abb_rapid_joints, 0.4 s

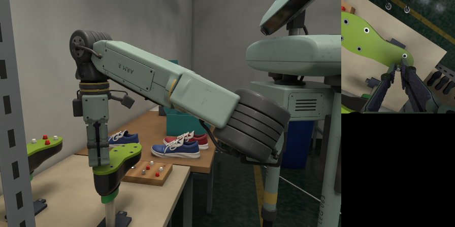R joints -66 111 66 99 64 109 129, 661 87 197, -1 0 -100, -14 99 0, 12. Torso joints 577. Camera 568 680 420, -12 -97 -21, -99 12 0
MoveAbsJ [-65.8,110.6,66.2,99.4,64.3,108.6,129.5], vmax, fine, tool0;
g_MoveTo 12.2;
Set_torso [576.7];

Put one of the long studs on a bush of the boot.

MoveAbsJ [-65.6,110.5,66.3,99.2,64.4,108.6,129.5], vmax, fine, tool0;
g_MoveTo 27.2;
